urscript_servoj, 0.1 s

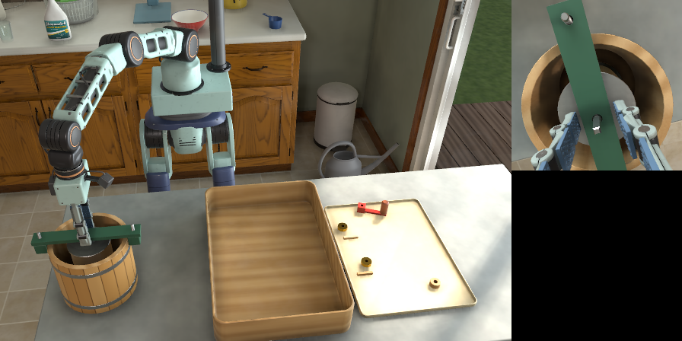R joints 26 65 14 38 -13 79 -107, 667 -256 203, -1 0 -100, 100 -1 -1, 46. Torso joints 439. Base. Camera 1631 25 1092, -78 11 -61, 14 99 0
servoj([0.4593, 1.1263, 0.2483, 0.6584, -0.2332, 1.3794, -1.8634])
rq_move(170)
set_torso([0.439])
set_base([0.000, 0.000, 0.0000])

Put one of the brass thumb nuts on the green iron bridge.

servoj([0.4571, 1.1157, 0.2492, 0.6426, -0.2317, 1.4051, -1.8648])
rq_move(189)
